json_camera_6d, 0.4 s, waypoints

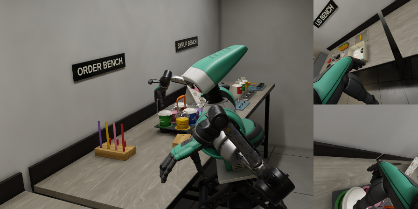R 15 -8 2229, 3 96 29, -37 -26 89, 71, tips 15 -12 123, 15 104 124, 6 44 75, -10 40 66, -21 39 59. L 83 221 1065, 5 97 26, 99 -2 -13, 96, tips 15 12 123, 21 -106 124, 4 -106 125, -13 -107 122, -28 -104 102. Base. Camera 751, -5 -97 -26
{"right": {"position": [0.015, -0.008, 2.229], "rotation": [-0.928, 0.136, -0.346, -0.370, -0.258, 0.893], "gripper": 0.071, "thumb": [0.015, -0.012, 0.123], "index": [0.015, 0.104, 0.124], "middle": [0.006, 0.044, 0.075], "ring": [-0.010, 0.040, 0.066], "little": [-0.021, 0.039, 0.059]}, "left": {"position": [0.083, 0.221, 1.065], "rotation": [0.124, -0.262, 0.957, 0.991, -0.017, -0.133], "gripper": 0.096, "thumb": [0.015, 0.012, 0.123], "index": [0.021, -0.106, 0.124], "middle": [0.004, -0.106, 0.125], "ring": [-0.013, -0.107, 0.122], "little": [-0.028, -0.104, 0.102]}, "base": [0.000, 0.000, 0.000]}

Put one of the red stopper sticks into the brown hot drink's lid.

{"right": {"position": [-0.089, 0.037, 2.122], "rotation": [-0.857, 0.173, -0.485, -0.514, -0.232, 0.826], "gripper": 0.071, "thumb": [0.015, -0.012, 0.123], "index": [0.015, 0.105, 0.124], "middle": [0.006, 0.044, 0.075], "ring": [-0.010, 0.040, 0.065], "little": [-0.021, 0.039, 0.059]}, "left": {"position": [0.083, 0.222, 1.065], "rotation": [0.124, -0.262, 0.957, 0.991, -0.017, -0.133], "gripper": 0.096, "thumb": [0.015, 0.012, 0.123], "index": [0.021, -0.106, 0.124], "middle": [0.004, -0.106, 0.125], "ring": [-0.013, -0.107, 0.122], "little": [-0.028, -0.104, 0.102]}, "base": [0.000, 0.000, 0.000]}
